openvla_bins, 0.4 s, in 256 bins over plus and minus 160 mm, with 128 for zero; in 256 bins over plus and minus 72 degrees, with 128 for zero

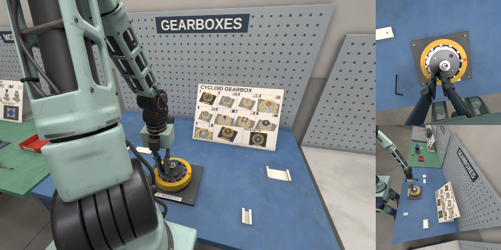R -92 162 646, 3 84 54, 98 6 -16, 14. Base. Camera 584, -3 -84 -54

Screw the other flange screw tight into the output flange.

124 127 131 131 201 175 0 128 128 128
